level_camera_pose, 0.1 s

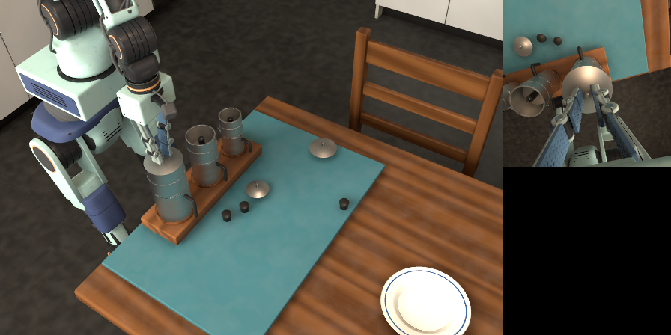R -248 850 839, 0 100 0, -58 -1 -82, 19. Base. Camera 1090, -5 74 68, 100 7 0
R438712460500600500442499418019 B500500500

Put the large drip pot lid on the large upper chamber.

R439708460500600500442499418019
